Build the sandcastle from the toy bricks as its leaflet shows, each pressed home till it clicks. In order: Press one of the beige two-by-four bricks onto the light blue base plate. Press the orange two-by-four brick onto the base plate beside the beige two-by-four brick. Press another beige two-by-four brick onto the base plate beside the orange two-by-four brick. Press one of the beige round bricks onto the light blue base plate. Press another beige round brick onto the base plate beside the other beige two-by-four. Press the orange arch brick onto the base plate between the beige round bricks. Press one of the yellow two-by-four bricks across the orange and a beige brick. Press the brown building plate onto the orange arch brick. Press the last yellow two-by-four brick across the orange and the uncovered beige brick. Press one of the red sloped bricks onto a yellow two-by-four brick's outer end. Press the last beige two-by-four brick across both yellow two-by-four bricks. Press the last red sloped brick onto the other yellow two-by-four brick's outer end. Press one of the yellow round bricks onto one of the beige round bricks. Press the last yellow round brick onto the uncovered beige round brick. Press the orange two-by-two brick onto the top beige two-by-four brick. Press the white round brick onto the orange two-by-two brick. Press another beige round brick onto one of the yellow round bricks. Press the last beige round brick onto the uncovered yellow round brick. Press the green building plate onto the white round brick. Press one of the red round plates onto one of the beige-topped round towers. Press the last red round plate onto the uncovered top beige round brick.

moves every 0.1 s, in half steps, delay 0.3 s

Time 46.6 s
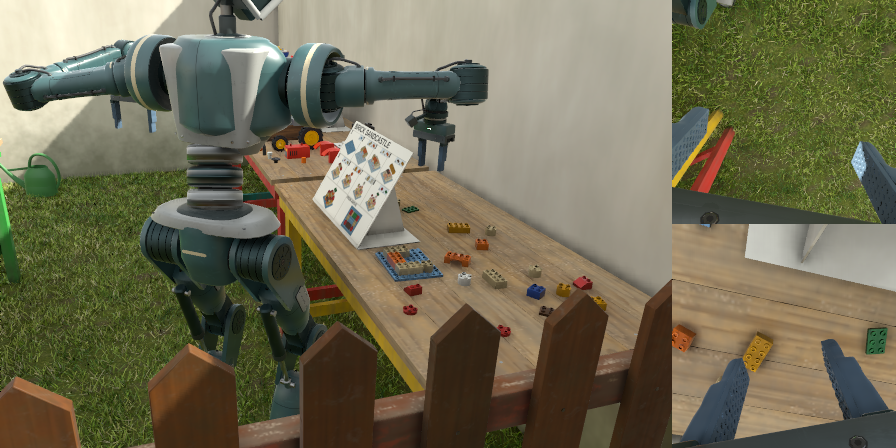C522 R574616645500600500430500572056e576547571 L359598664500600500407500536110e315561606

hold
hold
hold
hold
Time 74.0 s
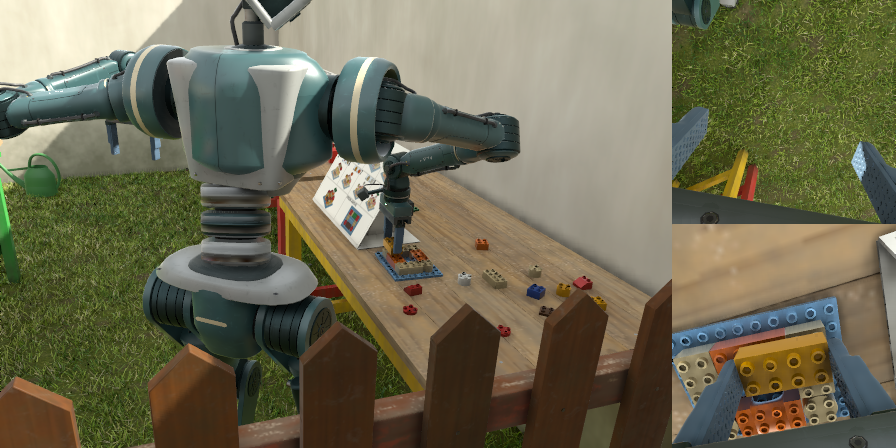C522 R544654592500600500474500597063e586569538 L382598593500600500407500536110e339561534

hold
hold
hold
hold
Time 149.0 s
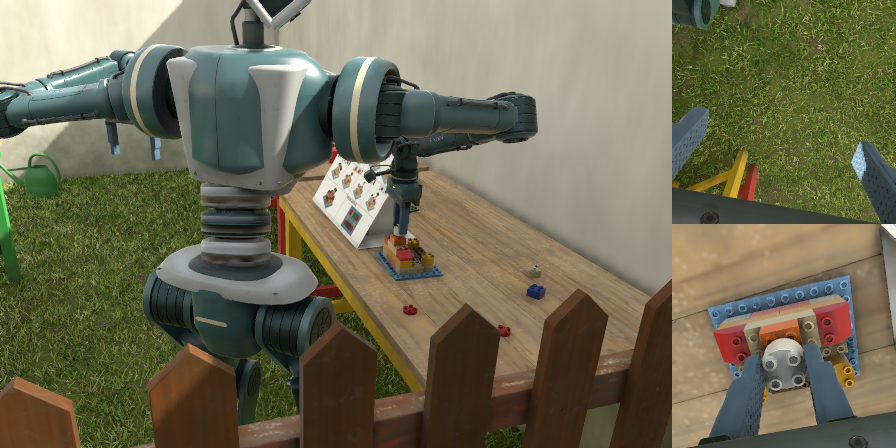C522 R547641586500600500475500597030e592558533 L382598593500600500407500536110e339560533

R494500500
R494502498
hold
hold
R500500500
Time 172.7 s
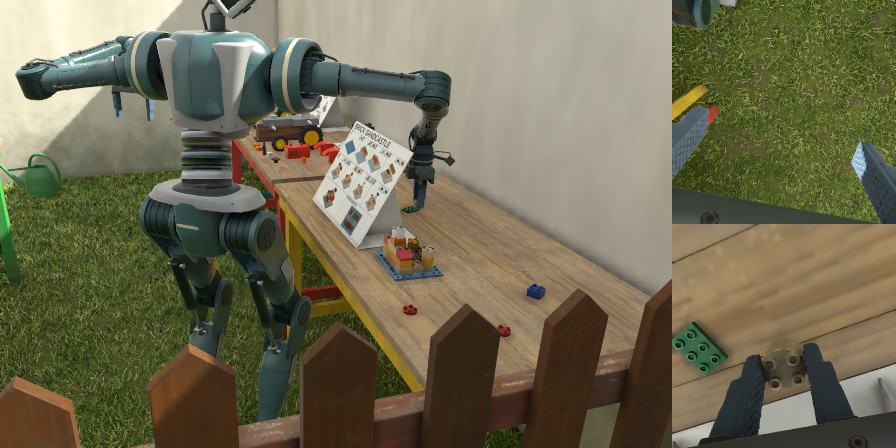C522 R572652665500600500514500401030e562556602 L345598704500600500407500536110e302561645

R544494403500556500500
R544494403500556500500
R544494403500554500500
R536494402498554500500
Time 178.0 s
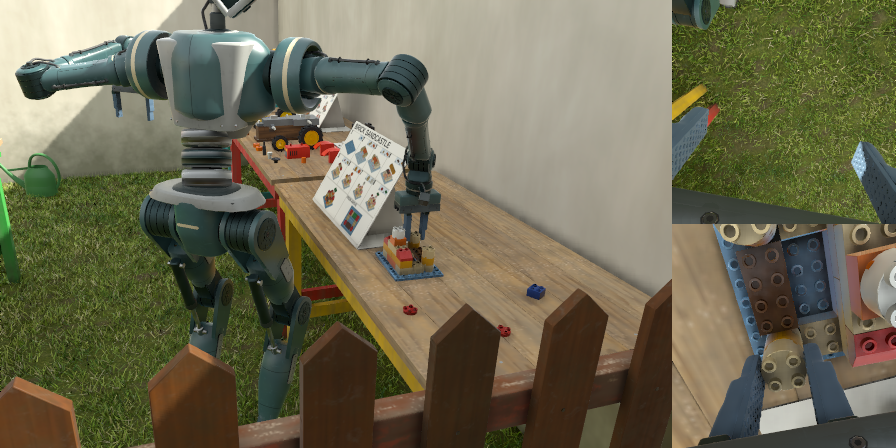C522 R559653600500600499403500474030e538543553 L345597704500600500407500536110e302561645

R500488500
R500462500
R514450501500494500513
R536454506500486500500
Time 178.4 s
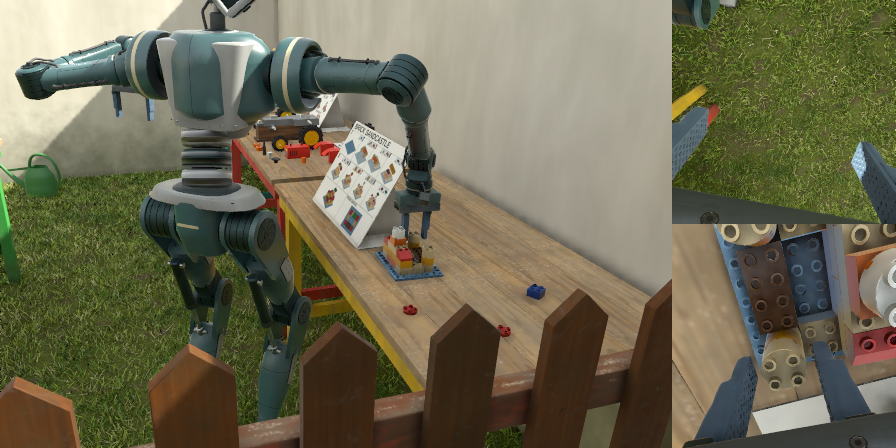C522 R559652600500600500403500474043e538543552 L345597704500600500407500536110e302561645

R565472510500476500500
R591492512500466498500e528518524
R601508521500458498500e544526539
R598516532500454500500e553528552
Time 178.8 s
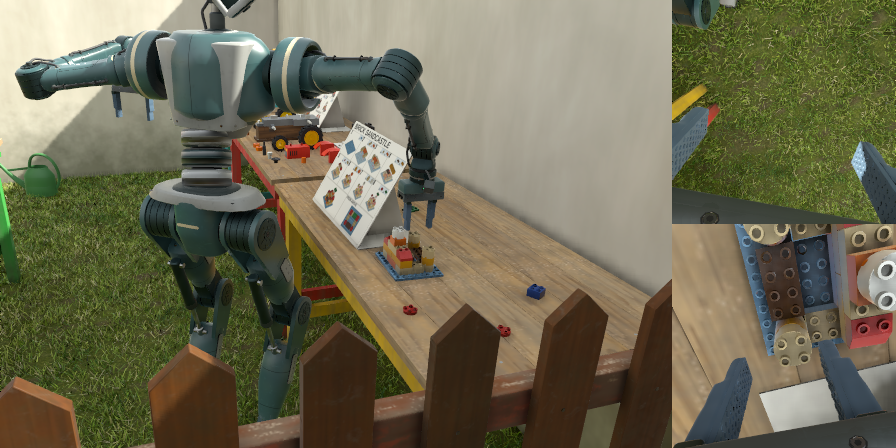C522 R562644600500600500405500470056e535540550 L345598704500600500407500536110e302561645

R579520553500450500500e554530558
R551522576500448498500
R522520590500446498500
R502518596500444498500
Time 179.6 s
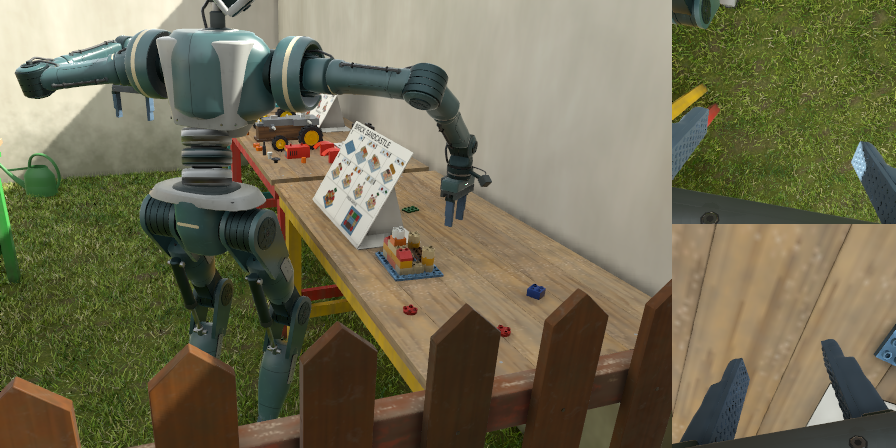C522 R588648622499600500444499417056e554549572 L345598704500600500407500536110e302560645

R466510594500444500500
R464510594500444500500
R464510594502446500500
R464512596502448498500
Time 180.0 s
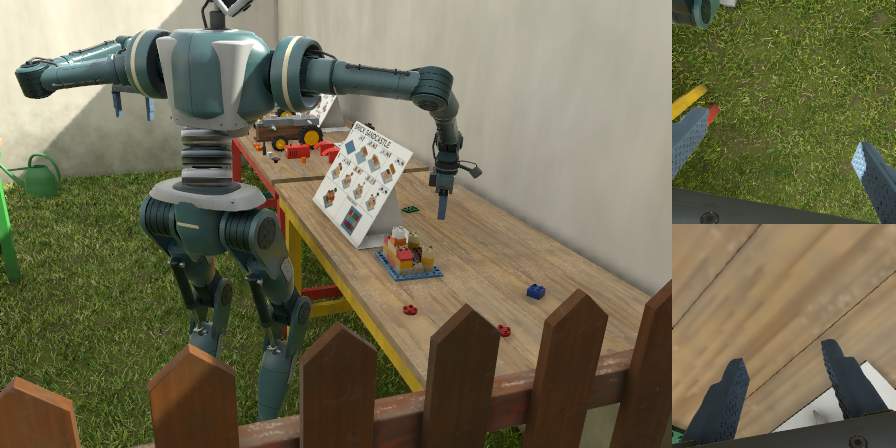C522 R583650642500600500483500401056e559552586 L345597704500600500407500536110e302560645

R461514600500450498500
R461518600500454500500
R464524594500458500500e494520594
R468528584502466500500e488520585
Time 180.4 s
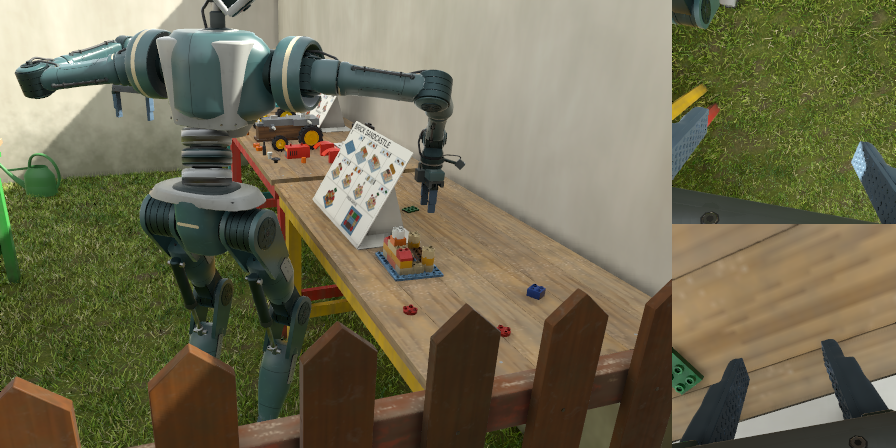C522 R575653663500600500523500403056e562556602 L345597704500600500407500536110e302560645

R476532565502476500500e487522571
R488536535500488500500
R495530514500494498500
hold
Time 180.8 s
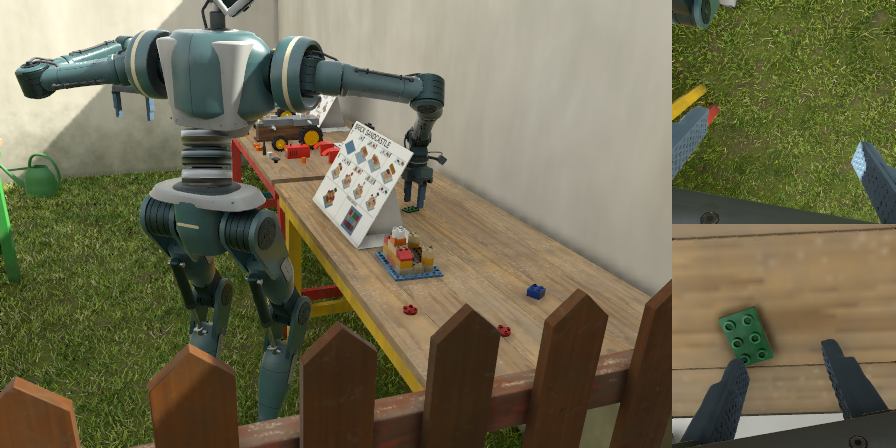C522 R568657680500600500549500413056e561560621 L345598704500600500407500536110e302560645

hold
hold
hold
R502506500
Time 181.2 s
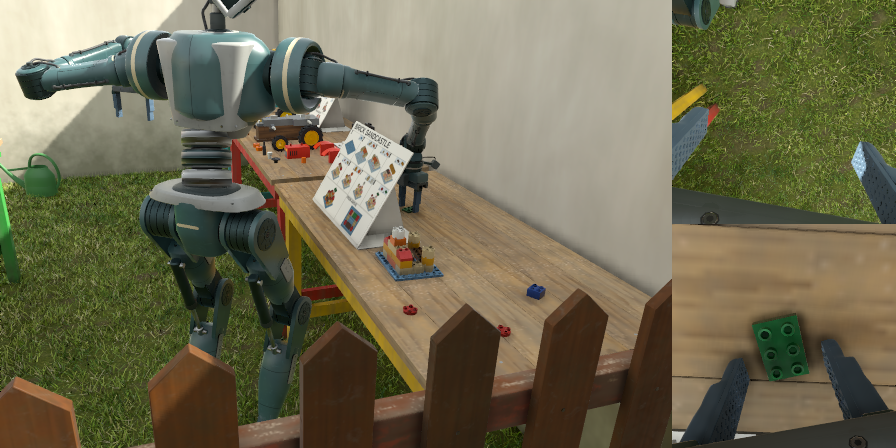C522 R566663687500600500557500418056e559564627 L345597704500600500407500536110e302561645

R502510500500500500460
R502508500500500502460
R500502500500500500460
R500500500500500500460
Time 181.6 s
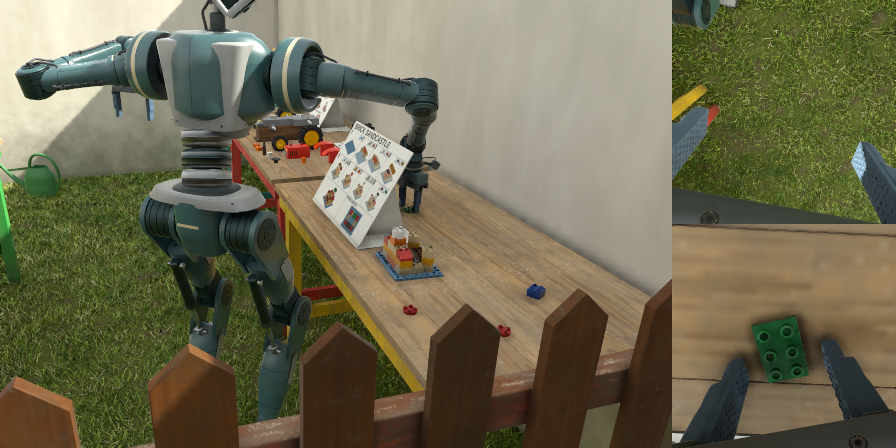C522 R566664687500600500557500418056e559564627 L345598704500600500407500536110e302561645

R500500500500500500465
hold
R500496500
R500472500
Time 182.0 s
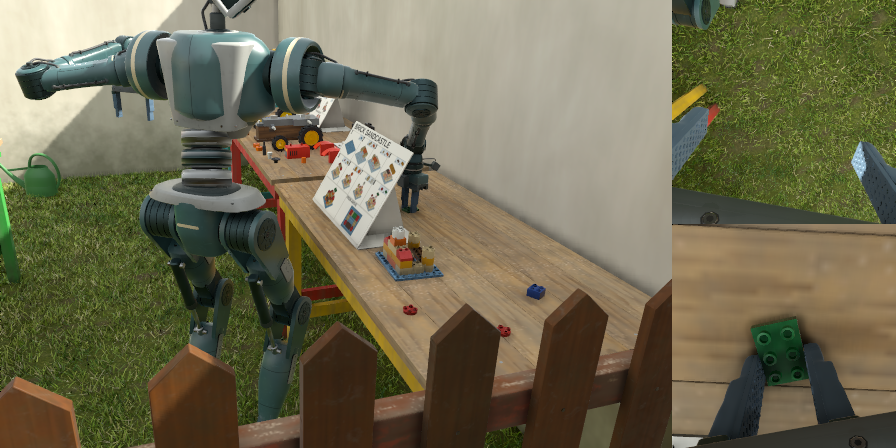C522 R566665687500600500557500418031e559564628 L345598704500600500407500536110e302561645

R500448500
R500440500
R500450500
R500472500
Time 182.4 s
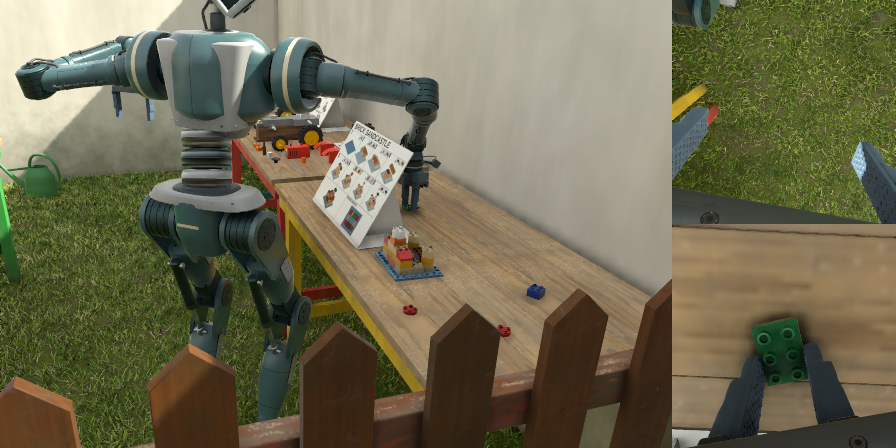C522 R566661687500600500557500418031e560563627 L345598704500600500407500536110e302561645

R500490500
hold
hold
B499499499
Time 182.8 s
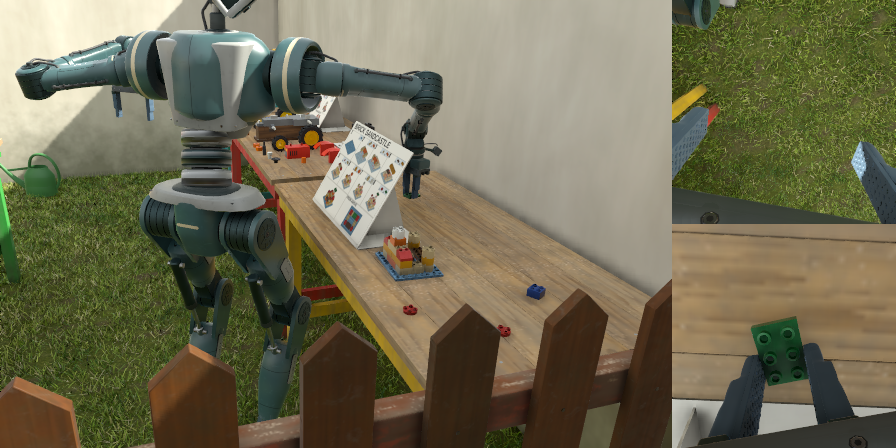C522 R566652687500600500557500418031e561559623 L345598704500600500407500536110e302561645

B497497494
B492491483
B485485470
B478478457
B473474448
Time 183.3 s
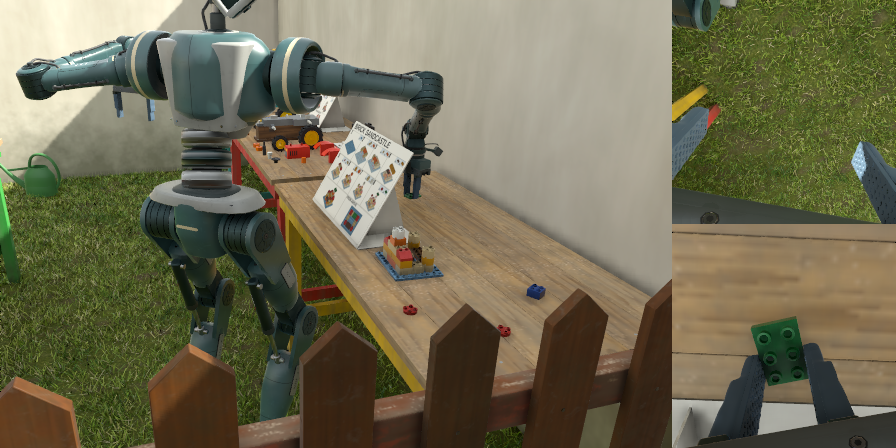C522 R567652685500600500556500417031e561559622 L347598704500600500407500537110e302561645

B469470440
B466468435
B464467432
B465467432
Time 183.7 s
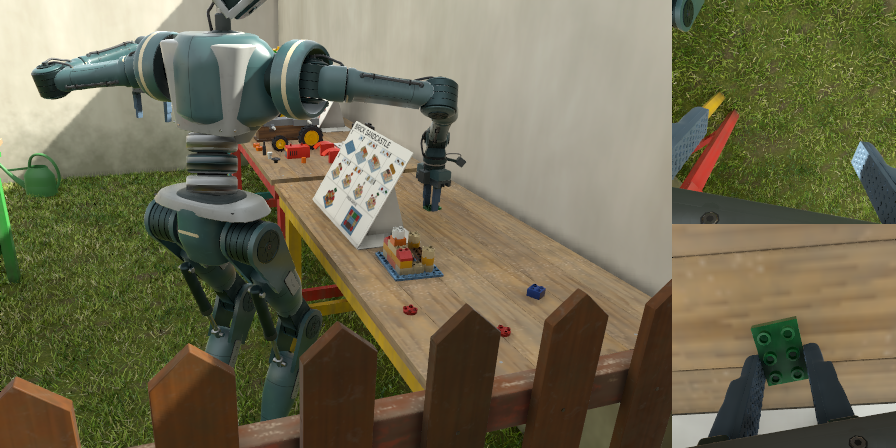C522 R580652654500600500545500411031e565559596 L364598701500600500413500549110e311561649

B466467433
B468470438
B472473445
B477478455
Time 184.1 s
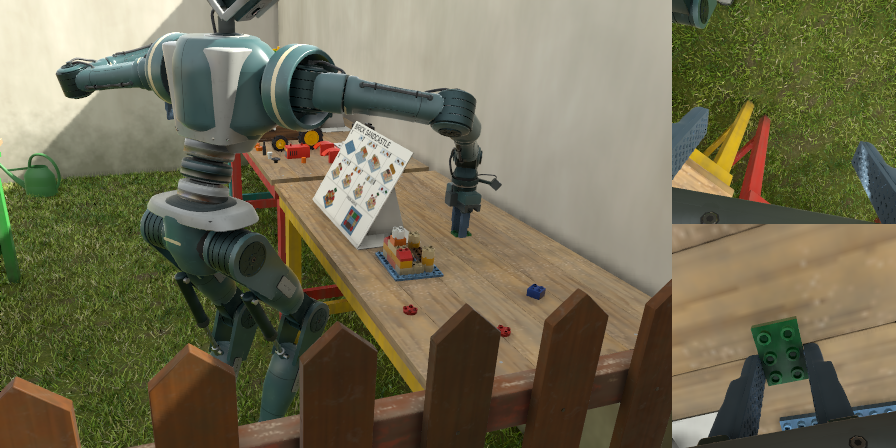C522 R591652604500600500526500404031e565559550 L388597693500600500424500565110e326561652

B483483467
B489489479
B496496491
hold
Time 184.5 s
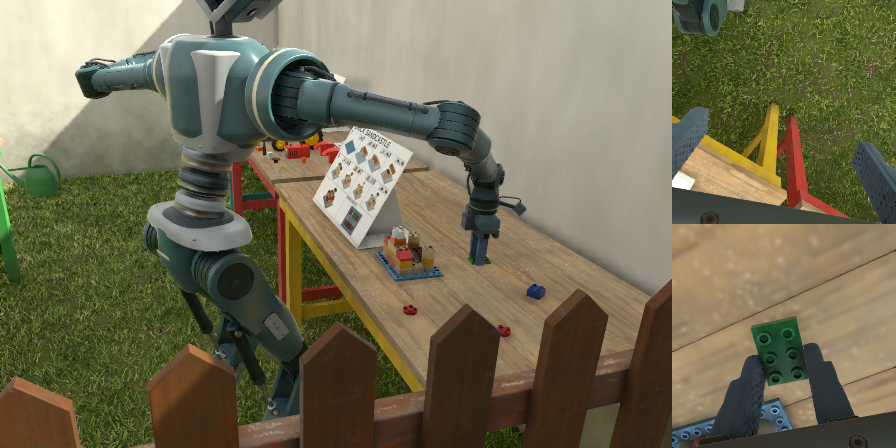C522 R592652564500600501511501401031e558559513 L406597683500600500435500576110e339561652

hold
hold
hold
hold
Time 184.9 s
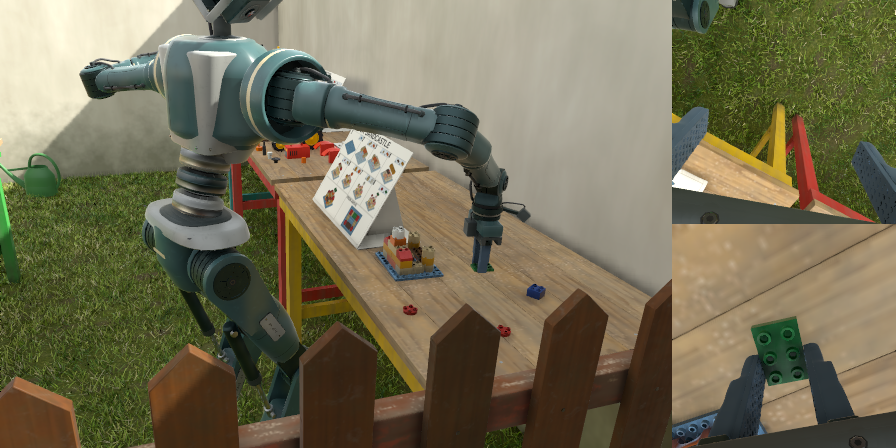C522 R592652558500600500509500400031e556559505 L408597682500600500437500578110e341561652

hold
E502500
E518501
E547505
E578508
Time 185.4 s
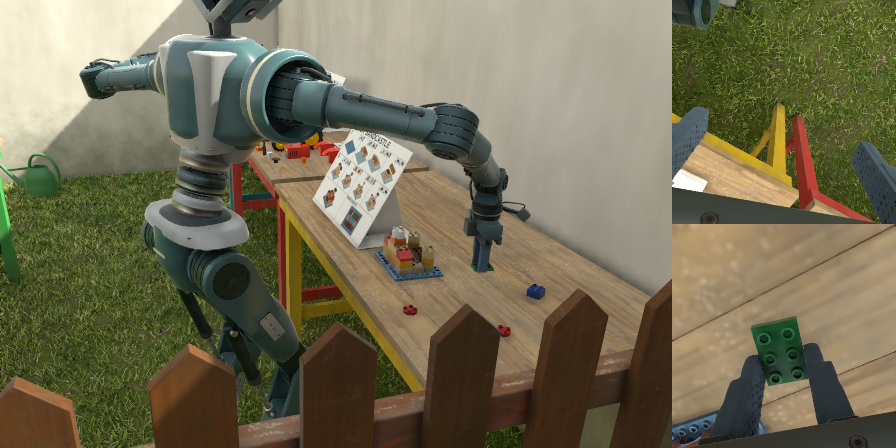C522 R592652558500600500509500400031e556559505 L408598682500600500437500577110e341561652

E597510
E594510
E570507
hold
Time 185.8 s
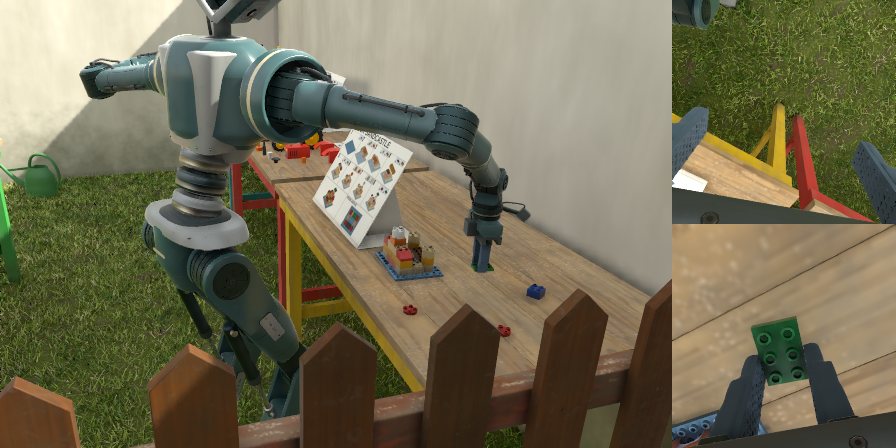C522 R592652558500600500509500400031e556559505 L408598682500600500437500577110e341561652

hold
hold
hold
hold
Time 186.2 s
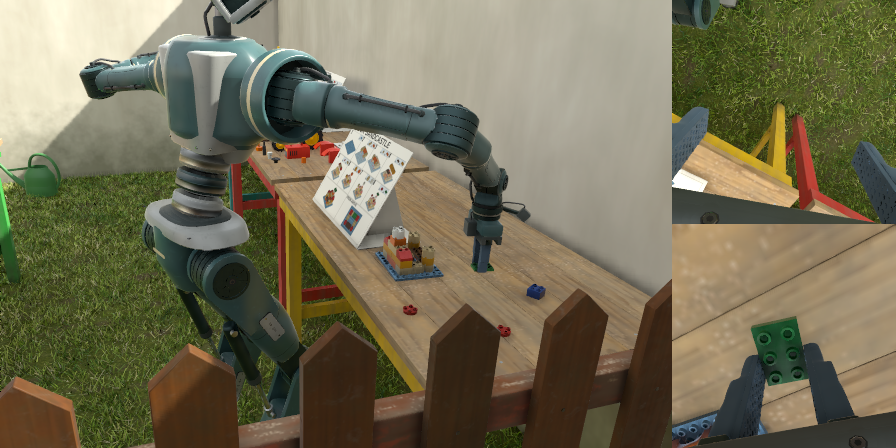C522 R592652558500600500509500400031e556559505 L408598682500600500437500577110e341561652

hold
R498496502500498500500
R492480508500488500500
R483460515500474500500
R464454530500456500500
R448458543500440500500
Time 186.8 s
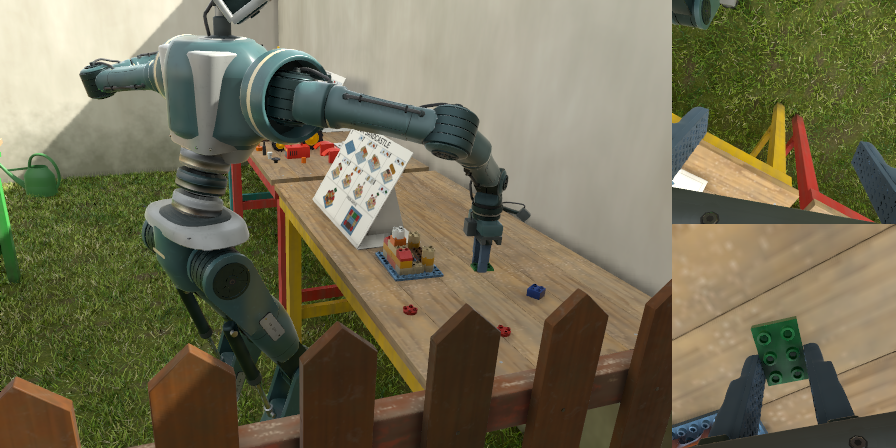C522 R592652558500600500509500400031e556559505 L408598682500600500437500577110e341561652

R437468553500428500500
R437476553500426500500
R437480549500424500500
R438482547502422500500e509486524
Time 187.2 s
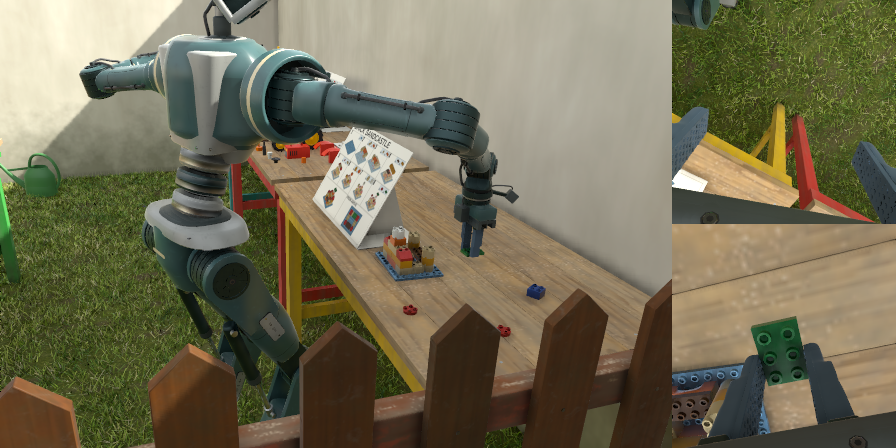C522 R585644564500600500538500408031e556556504 L408597682500600500437500577110e341561652

R436482543502422500500e509488528
R436480539500424500500
R428478530500424500500
R425476524500426500500
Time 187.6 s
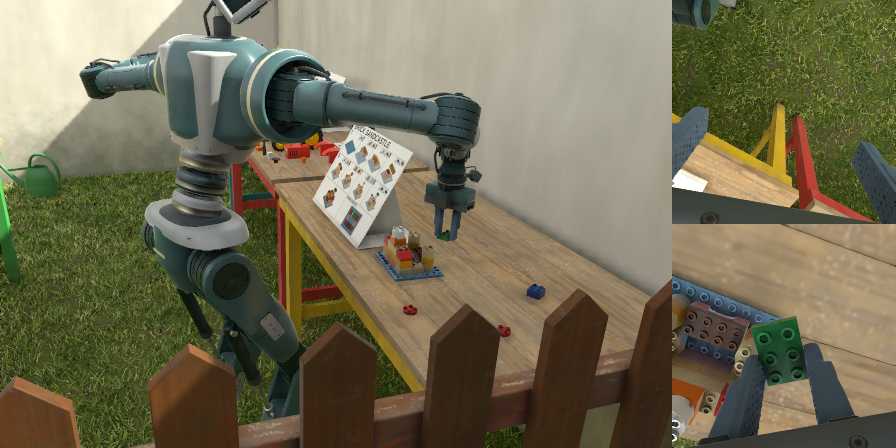C522 R572639575500600500581500442031e557554508 L408598682500600500437500577110e341561652

R423482512500436500500
R430492505500448500500
R450510502500462500500
R472524501500474502500
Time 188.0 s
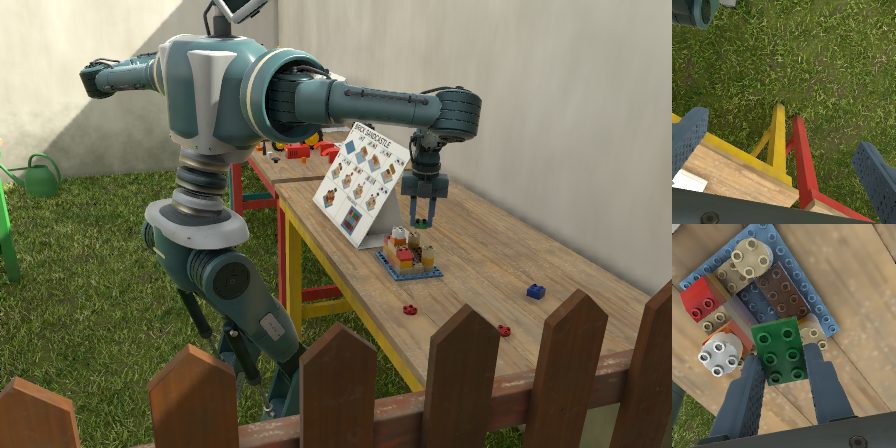C522 R557635582500600500600500494031e558552512 L408598682500600500437500577110e341561652

R488520499
hold
R500500500
R502500500500500500500
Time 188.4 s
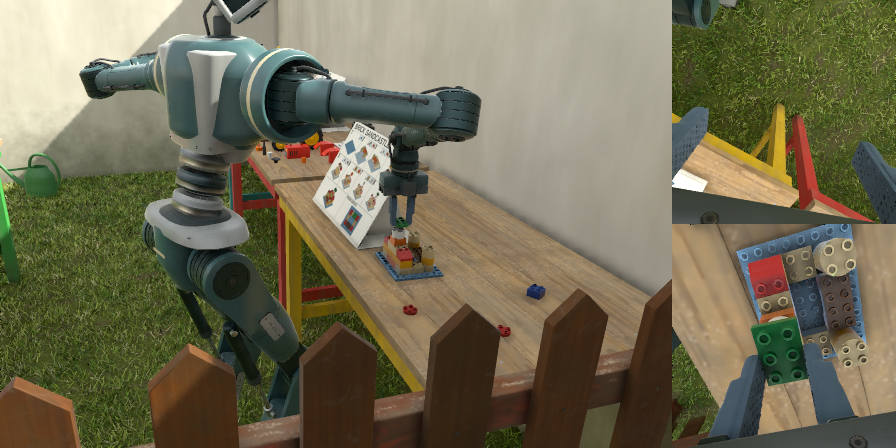C522 R547636583500600500597500524031e559553514 L408598682500600500437500577110e341561652

hold
R500500500
R500500504
R502500508500498500500
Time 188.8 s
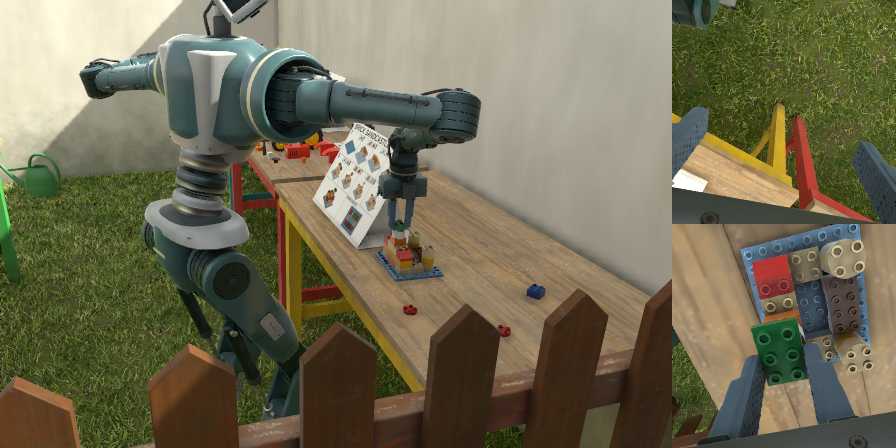C522 R546637583500600500597500525031e559554514 L408598682500600500437500577110e341561652

R501500510
R502502508
R502502506
hold
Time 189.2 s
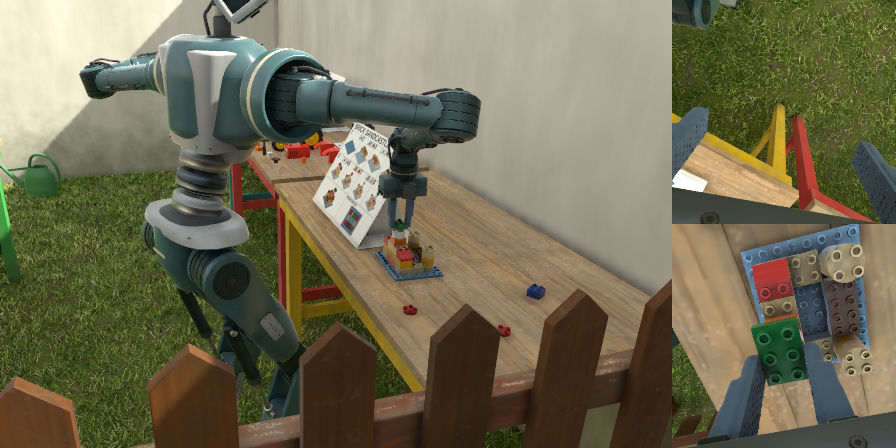C522 R547637584500600500597500526031e559554515 L408598682500600500437500577110e341561652

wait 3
R498502500
hold
R498502500
R498504500e502492504
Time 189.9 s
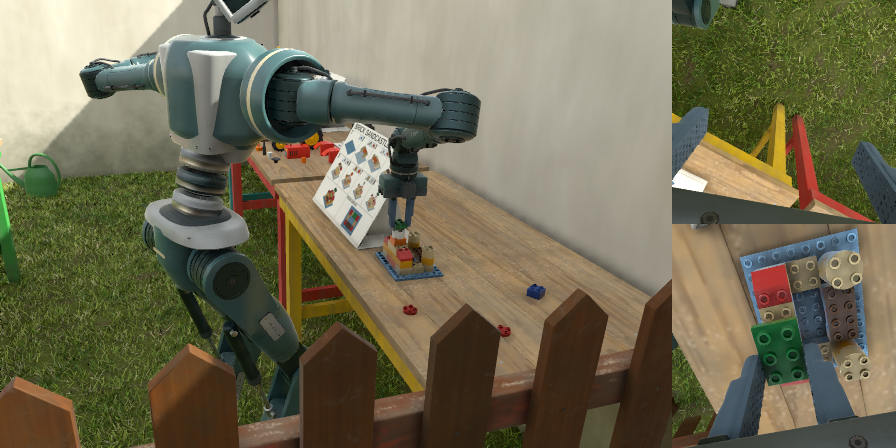C522 R547637585500600500597500526031e559554516 L408598682500600500437500577110e341561652

R498506500e502494506
R500504502e500502502
R500508500e500504500
R500514500
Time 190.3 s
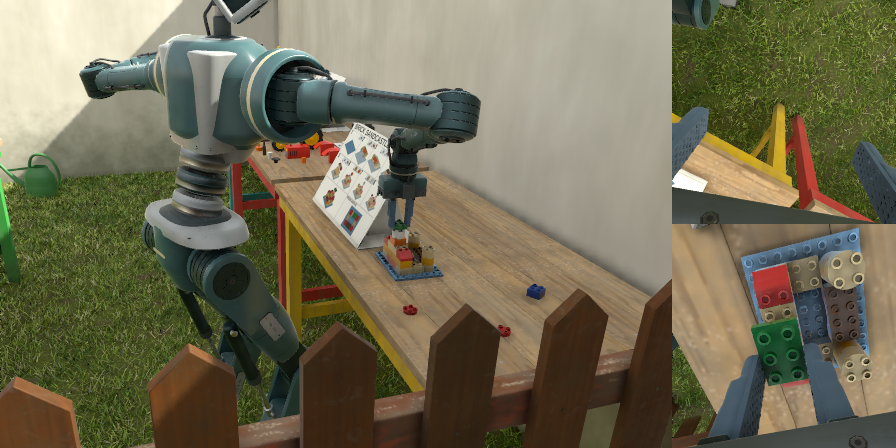C522 R546638585499600500597501526031e559554517 L408598682500600500437500577110e341561652

R500520498
R498524498
R498526498
R498520498
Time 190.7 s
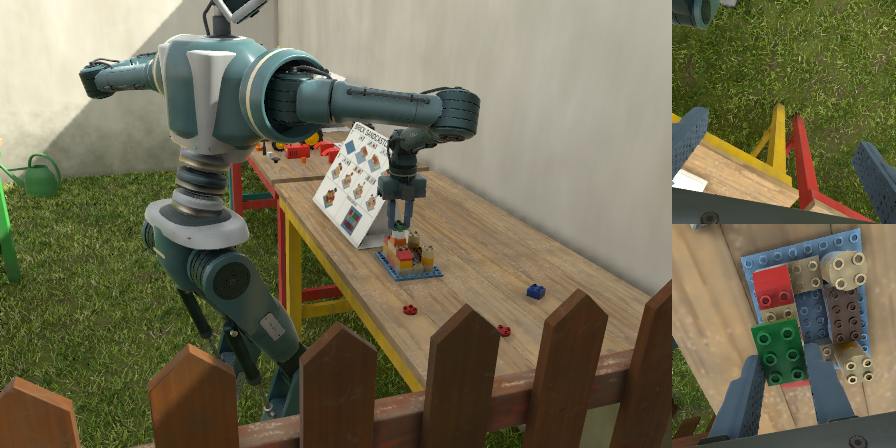C522 R546638585500600500597500526031e559554518 L408598682500600500437500577110e341561652

R500510498
R500502498
R500500498
R500500498500500500500
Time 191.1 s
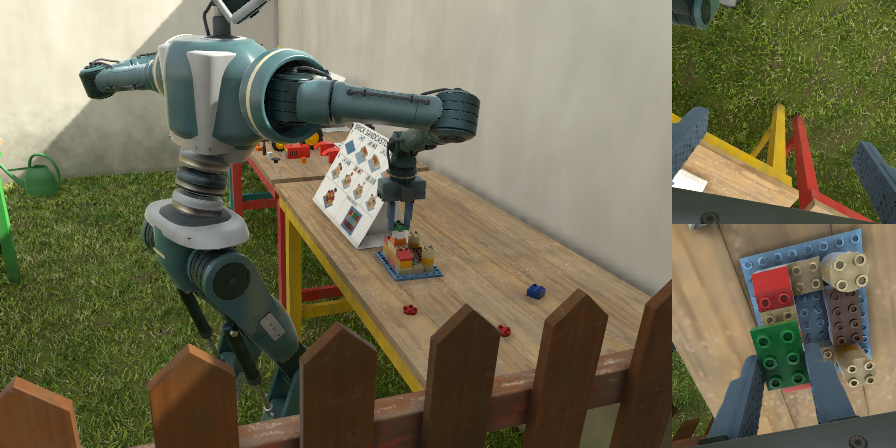C522 R546639585500600500597500526031e559554518 L408598682500600500437500577110e341561652

hold
hold
R500500500500500500510
R500500500500500500508
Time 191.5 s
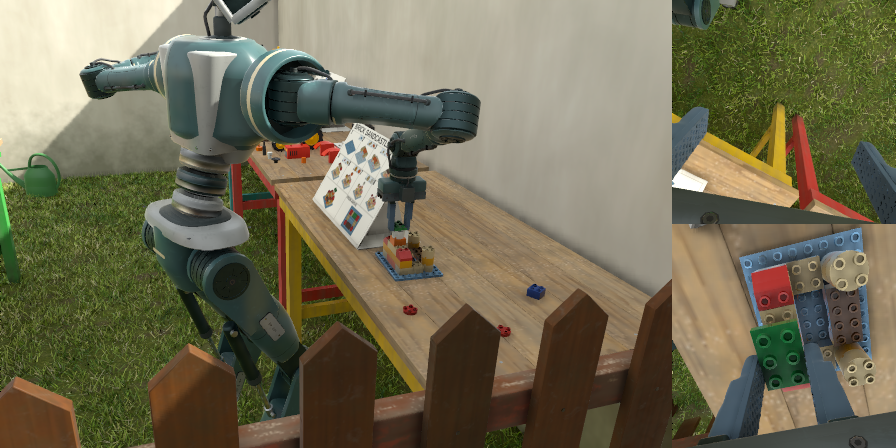C522 R546639585500600500597500526031e559554517 L408598682500600500437500577110e341561652

hold
hold
R502498500
R502494500
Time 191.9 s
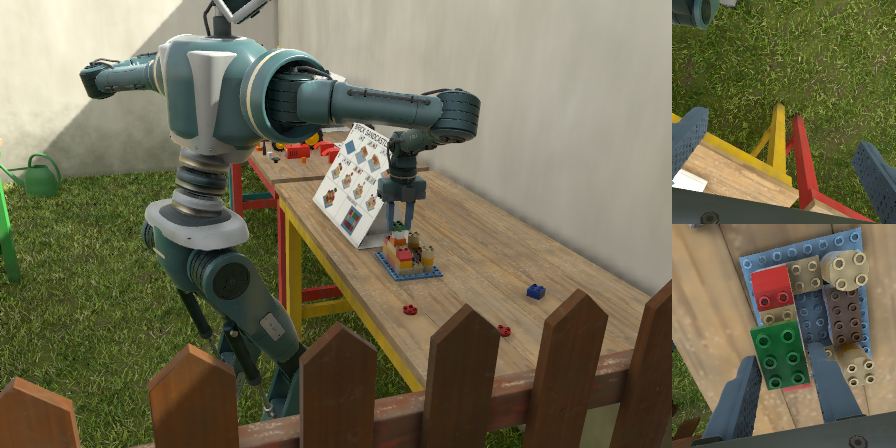C522 R546639585500600500597500526037e559554517 L408597682500600500437500577110e341561652

R500494500500500500461
hold
hold
hold
R500498500
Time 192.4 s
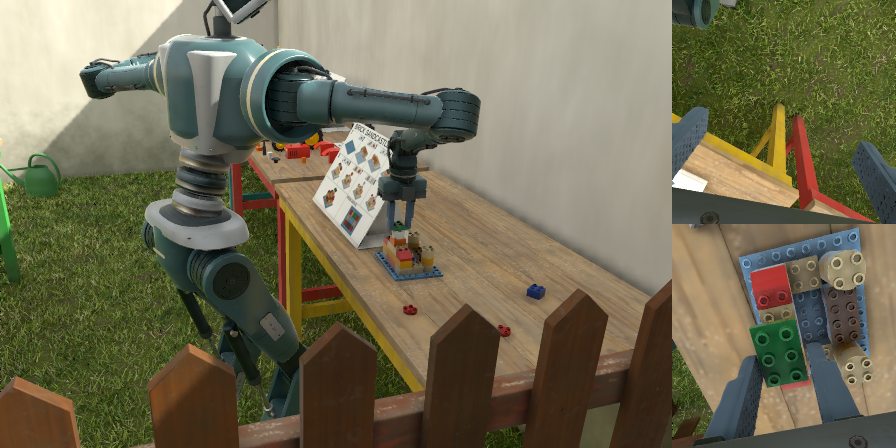C522 R546639585500600500597500526035e559554517 L408597682500600500437500577110e341561652

R500496500
R500494500
hold
hold
hold
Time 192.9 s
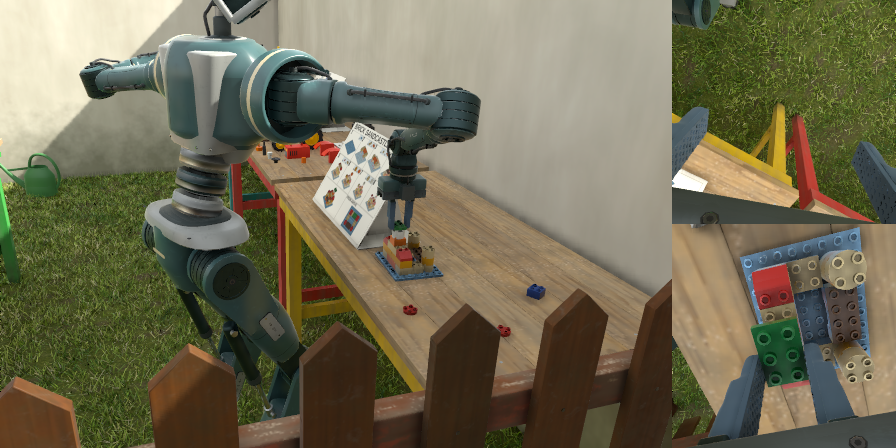C522 R546638585500600500597500526031e559554517 L408597682500600500437500577110e341561652

hold
hold
R500500502
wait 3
R500502500
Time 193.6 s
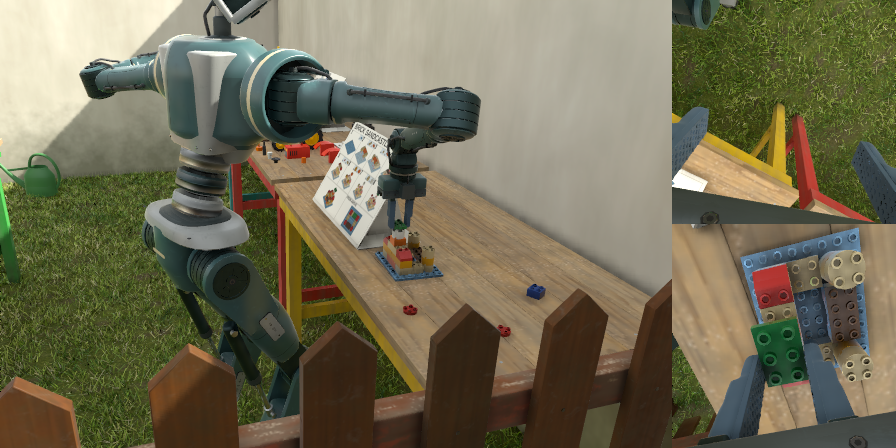C522 R546638585500600500597500526031e559554517 L408597682500600500437500577110e341561652

hold
R500506500
R498508500
R498512500
R498516500
